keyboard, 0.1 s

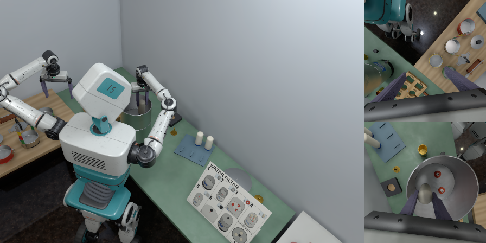R -116 1298 1385, 0 100 0, -94 0 -33, 44. L -579 1180 1268, 0 100 0, -100 0 -5, 128. Base. Camera 1586, 8 72 69, 99 -11 0

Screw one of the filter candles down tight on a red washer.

R> f2 w1 x8
